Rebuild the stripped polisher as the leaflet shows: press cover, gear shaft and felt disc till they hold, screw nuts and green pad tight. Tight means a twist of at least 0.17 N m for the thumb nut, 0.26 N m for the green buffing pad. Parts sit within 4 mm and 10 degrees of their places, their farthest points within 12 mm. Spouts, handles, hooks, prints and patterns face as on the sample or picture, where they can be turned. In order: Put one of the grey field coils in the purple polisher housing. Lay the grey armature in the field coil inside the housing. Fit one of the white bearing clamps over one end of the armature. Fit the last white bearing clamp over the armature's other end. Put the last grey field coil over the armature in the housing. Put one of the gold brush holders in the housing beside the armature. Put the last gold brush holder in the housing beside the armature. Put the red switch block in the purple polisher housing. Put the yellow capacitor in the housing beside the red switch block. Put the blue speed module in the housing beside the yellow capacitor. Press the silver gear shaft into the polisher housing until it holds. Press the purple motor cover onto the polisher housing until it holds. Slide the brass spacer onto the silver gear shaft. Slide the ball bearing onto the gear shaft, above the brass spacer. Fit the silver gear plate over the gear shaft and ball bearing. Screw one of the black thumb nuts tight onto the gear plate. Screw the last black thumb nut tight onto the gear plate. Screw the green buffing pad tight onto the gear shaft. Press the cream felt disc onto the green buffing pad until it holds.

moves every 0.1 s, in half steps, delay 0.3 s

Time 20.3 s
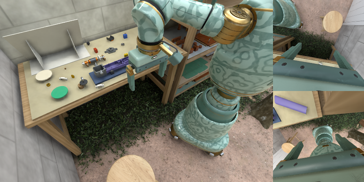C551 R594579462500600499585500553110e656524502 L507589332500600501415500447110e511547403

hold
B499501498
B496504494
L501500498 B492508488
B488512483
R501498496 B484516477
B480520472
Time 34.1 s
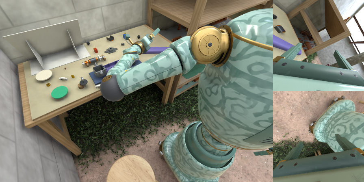C551 R692737316456589510422467447110e715616310 L521604443556495583553425460110e477592330

L532520527458486486500
L531524516457488490500e495486546
L528530503458492496500e496482542
L523534490457494500500
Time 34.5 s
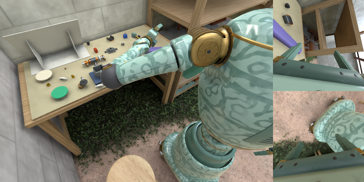C551 R692737316456589510422467447110e715616310 L529609457544515589543410494110e475591343

L516534479456494502500
L512534471456494504500e494472528
L507532465458496508500e495470526
L500530457460496510500e495474519
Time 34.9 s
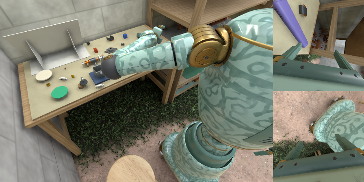C551 R692737316456589511422467447110e715616310 L535616458539541583538411526110e474588352

L494528452460496512500e495472516
L489524449462498514500e496472515
L486518446465498513500e497474510
L484516445466498515500e497478508
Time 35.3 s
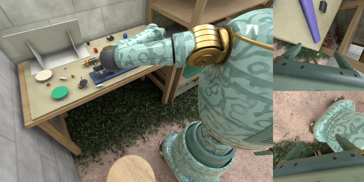C551 R692737316456589511422467447110e715616310 L536624451533567567540426554110e473582358

L481512445469498514500e498478506
L480508447472498514500e498480503
L480504447472500514500e498482503
L480502450473500512500e497484500
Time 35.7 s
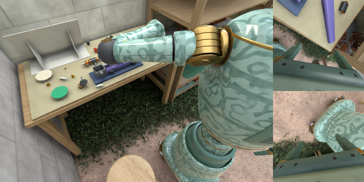C551 R692737316456589511422467447110e715616310 L534628440525584549545446571110e473576360

L480500454476500512500e497488498
L480498457479502511500e498488499
L482496458480502510500e498488499
L484496462483500509500e498488499
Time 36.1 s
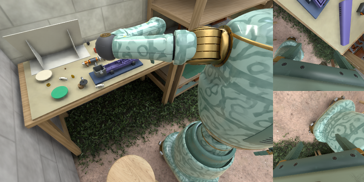C551 R692737316456589511422467447110e715616310 L530630428515595529549467581110e472571360

L485496466484500508500
L486494472487502507500
L488496476488502506500
L490496480489502504500
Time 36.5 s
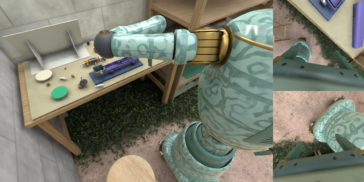C551 R692737316456589511422467447110e715616310 L525630418506599512551486585110e471569359

L492496484492500504500
L494496488495500504500
L496496489
hold
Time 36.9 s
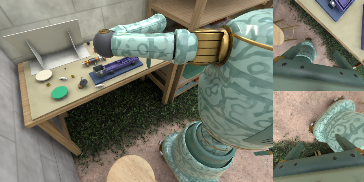C551 R692737316456589511422467447110e715616310 L522629412502600503553497585110e471568358

hold
hold
hold
B502501501
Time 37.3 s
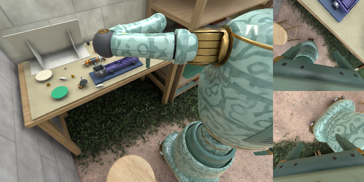C551 R692737316456589511422467447110e715616310 L521628410500600501553499585110e471567358

B505502503
B508503505
B512505506
B515507508
B518508510
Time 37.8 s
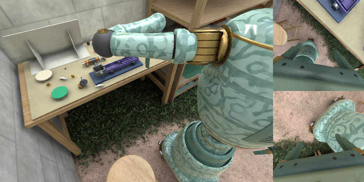C551 R692737317455589510422467447110e715616311 L520628410500600501553499585110e471567358

B521509512
B524510513
B526511514
B529513516
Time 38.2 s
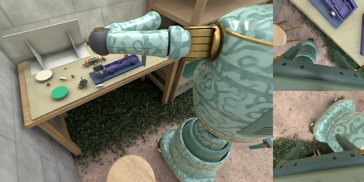C551 R689737327455589509423467445110e712616320 L515628416500600501550499586110e467567361

B531514517
B533514518
B534515519
B535516520
